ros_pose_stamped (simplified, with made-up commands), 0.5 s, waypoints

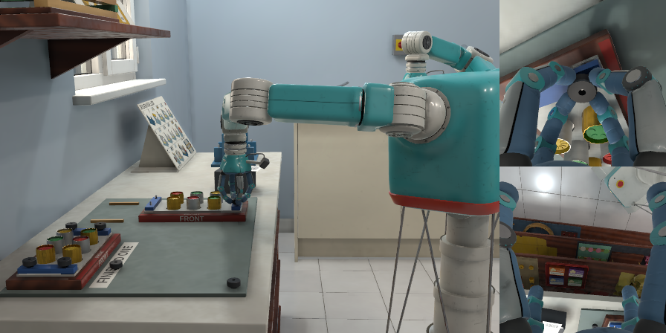R 281 -267 258, 0 0 -100, 0 100 0, 126, tips 0 -73 123, 72 0 123, 0 72 123, -72 0 123. L 526 279 63, 0 0 -100, -86 51 0, 22, tips 0 17 122, 18 0 122, 0 -18 122, -18 0 123. Base. Camera -506 1372 457, 65 -73 -20, -75 -66 -2
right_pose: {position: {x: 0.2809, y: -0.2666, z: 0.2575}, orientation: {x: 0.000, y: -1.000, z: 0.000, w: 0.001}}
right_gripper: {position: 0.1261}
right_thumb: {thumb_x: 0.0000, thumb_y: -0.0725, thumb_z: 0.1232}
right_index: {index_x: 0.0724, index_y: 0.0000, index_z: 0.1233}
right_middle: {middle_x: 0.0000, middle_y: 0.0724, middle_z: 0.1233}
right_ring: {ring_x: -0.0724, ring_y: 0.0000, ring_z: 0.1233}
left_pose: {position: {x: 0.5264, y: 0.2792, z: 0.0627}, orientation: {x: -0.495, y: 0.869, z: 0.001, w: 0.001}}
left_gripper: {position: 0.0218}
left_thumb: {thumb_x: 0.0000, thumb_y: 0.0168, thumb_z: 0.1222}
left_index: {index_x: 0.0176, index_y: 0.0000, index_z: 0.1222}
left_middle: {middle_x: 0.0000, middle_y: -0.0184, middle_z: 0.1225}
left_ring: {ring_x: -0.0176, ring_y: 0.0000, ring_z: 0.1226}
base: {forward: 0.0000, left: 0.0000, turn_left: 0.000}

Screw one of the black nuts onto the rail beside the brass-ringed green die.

right_pose: {position: {x: 0.2816, y: -0.2658, z: 0.2580}, orientation: {x: 0.000, y: -1.000, z: 0.000, w: 0.000}}
left_pose: {position: {x: 0.5257, y: 0.2797, z: 0.0624}, orientation: {x: -0.777, y: 0.630, z: 0.000, w: 0.001}}
left_gripper: {position: 0.0305}
left_thumb: {thumb_x: 0.0000, thumb_y: 0.0217, thumb_z: 0.1222}
left_index: {index_x: 0.0216, index_y: 0.0000, index_z: 0.1224}
left_middle: {middle_x: 0.0000, middle_y: -0.0224, middle_z: 0.1226}
left_ring: {ring_x: -0.0214, ring_y: 0.0000, ring_z: 0.1227}
base: {forward: 0.0001, left: 0.0000, turn_left: 0.000}
